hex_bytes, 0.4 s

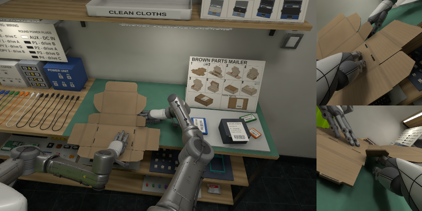R -52 853 702, -35 94 5, -93 -35 14, 37, tips 30 105 101, 29 150 108, 5 166 110, -19 156 106. L -184 848 507, 2 99 15, -8 15 -98, 42, tips 31 -106 99, 29 -157 103, 3 -171 103, -19 -159 103. Base. Camera 1661, 0 70 72, 100 0 0

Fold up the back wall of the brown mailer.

90A8C469892488D6769AB8008008007FF8227F8800800800800800800800800800800800800A8A7EE8428398007F97F381D83E82E80C80980C800800800
